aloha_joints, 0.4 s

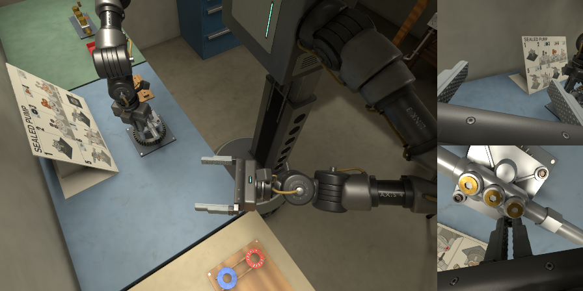R joints 88 2 -111 79 -70 3 121, 529 -41 118, -1 0 -100, -73 69 0, 8. L joints -29 77 -9 133 19 -3 -127, 456 332 304, 84 -54 -7, -55 -84 -5, 110. Torso joints 870. Base. Camera 553 571 868, -26 -47 -84, -88 48 1
[-0.507, 1.344, -0.152, 2.321, 0.335, -0.051, -2.215, 1.00, 1.543, 0.037, -1.932, 1.383, -1.213, 0.046, 2.114, 0.07, 0.870, 0.000, 0.000, 0.000]

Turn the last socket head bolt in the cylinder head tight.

[-0.502, 1.342, -0.154, 2.321, 0.331, -0.052, -2.215, 1.00, 1.543, 0.038, -1.931, 1.382, -1.213, 0.045, 2.114, 0.21, 0.870, 0.000, 0.000, 0.000]
